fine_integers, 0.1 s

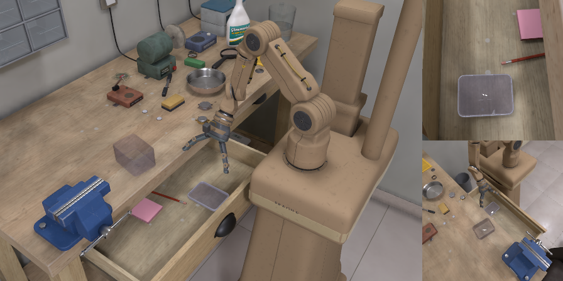R 137 -278 161, 59 -8 -80, -2 -100 9, 106, tips 0 -75 115, 10 74 116, -10 77 114. Camera 913 282 1007, -64 -44 -63, -57 82 -1
13696,-27786,16070,28990,65,9529,10590,0,-7546,11542,967,7438,11577,-967,7707,11426

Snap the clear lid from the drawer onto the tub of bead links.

13840,-27654,16143,29132,-45,9628,10590,0,-7540,11547,967,7433,11584,-967,6243,12188
